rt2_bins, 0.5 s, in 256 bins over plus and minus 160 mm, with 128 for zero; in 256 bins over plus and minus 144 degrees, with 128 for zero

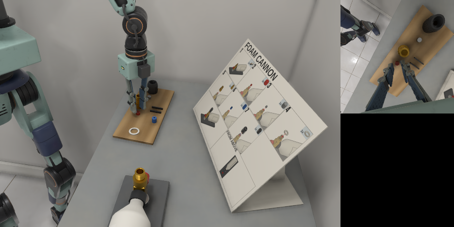R 363 333 51, 0 0 -100, 16 99 0, 24. Camera 951 -175 620, -52 59 -61, 73 68 4

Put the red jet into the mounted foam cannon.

0 128 128 118 128 128 128 211
